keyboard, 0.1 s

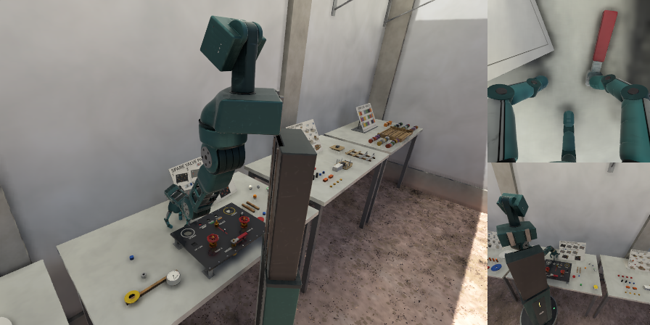R -308 879 1115, 1 100 0, 6 0 -100, 70, tips 0 -44 152, 37 21 151, -38 22 151. Base. Camera 899, 2 42 91, 100 -4 0

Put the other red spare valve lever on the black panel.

> a2
